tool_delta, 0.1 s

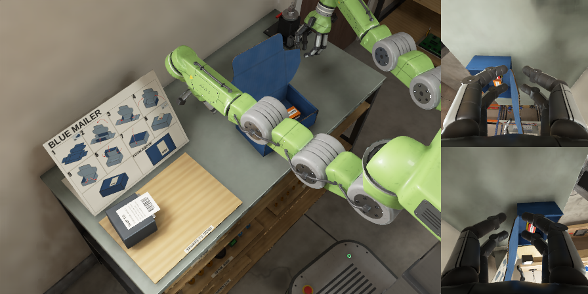R 308 1151 1187, -28 93 -25, 60 -4 -80, 25, tips 18 -21 147, 18 20 146, -18 20 146, -18 -20 146. L -25 1151 947, 34 92 18, -57 5 82, 24, tips 18 21 147, 18 -19 146, -18 -19 146, -18 19 146. Base. Camera 1338, 0 83 55, 100 0 0

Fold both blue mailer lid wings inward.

R481495507499500500495t500505498i500496499m500495499r500506499 L480505507501501500496t500496499i500504499m500505499r500496499 B500500500
